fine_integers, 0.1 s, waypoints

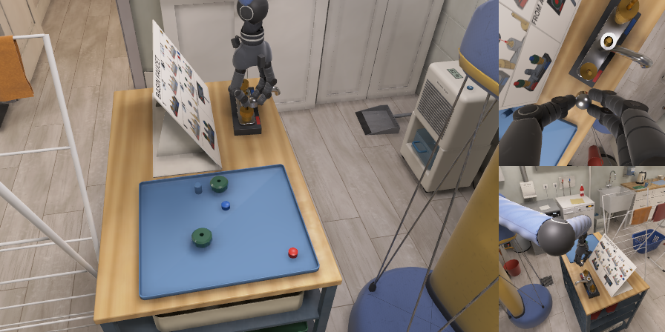R 532 -479 143, 0 0 -100, -97 -24 0, 19, tips 0 -22 176, 15 20 178, -15 20 177. Camera 881 475 837, -24 -68 -69, -94 34 0
53162,-47920,14264,-24757,19332,16,1927,0,-2150,17614,1517,2025,17764,-1517,2028,17748

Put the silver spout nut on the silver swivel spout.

52862,-50039,14793,-26508,16984,26,470,0,-1267,17314,1517,1445,17598,-1517,1433,17581
